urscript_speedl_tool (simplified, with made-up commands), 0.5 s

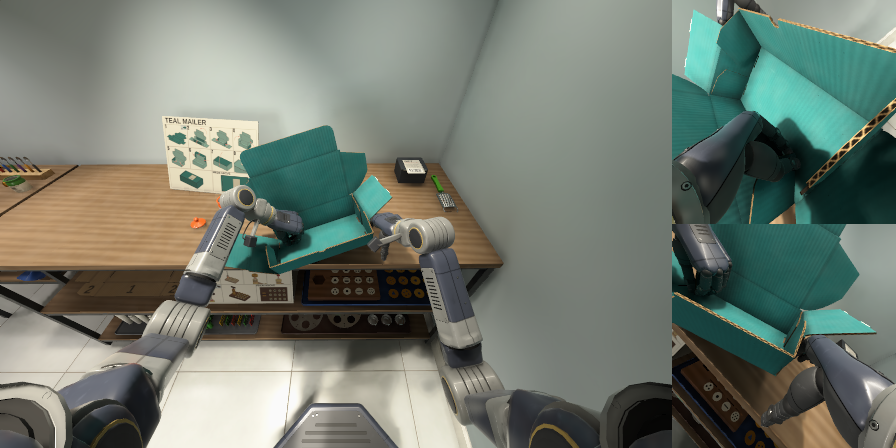R 119 508 444, -9 98 20, -31 -22 93, 96, tips 15 -9 124, 16 101 125, 4 103 125, -13 104 122, -28 103 103. L -143 563 492, -4 97 22, -99 -1 -12, 0, tips 22 -29 126, 20 -45 121, 4 -42 121, -11 -44 120, -27 -48 109. Base. Head 0 45. Camera 597, 0 70 71, 100 0 0

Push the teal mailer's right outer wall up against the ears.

right: speedl(in_tool([-0.016, -0.039, -0.004, 0.10, 0.08, -0.66]), a=5)
right: rq_move(26)
right: set_thumb([0.000, 0.012, 0.001])
right: set_index([-0.013, 0.021, -0.006])
right: set_middle([0.000, -0.010, 0.000])
right: set_ring([0.000, -0.008, 0.000])
right: set_little([0.000, -0.004, 0.003])
left: speedl(in_tool([-0.001, 0.000, 0.001, 0.00, 0.00, 0.00]), a=5)
left: rq_move(255)
left: set_thumb([0.000, -0.002, -0.001])
left: set_index([0.000, 0.000, 0.000])
left: set_middle([0.000, 0.000, 0.000])
left: set_ring([0.000, 0.000, 0.000])
left: set_little([0.000, 0.000, 0.000])
set_base([0.000, 0.000, 0.000])
set_head([0.00, 0.00])
